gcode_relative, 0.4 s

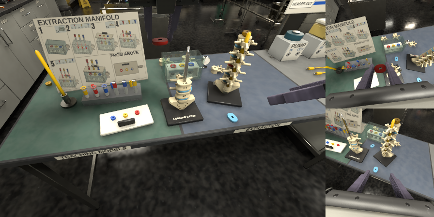R 473 -291 183, 55 29 -78, 48 -88 1, 75. L 562 52 292, 56 12 -82, 21 -98 0, 43. Base. Head 5 46. Camera 150 7 441, 69 6 -72, 9 -100 0

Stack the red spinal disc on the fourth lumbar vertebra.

T2 G91 G1 X1.1 Y-69.9 Z10.1 A0.3 B0.3 C2.3 S32.7
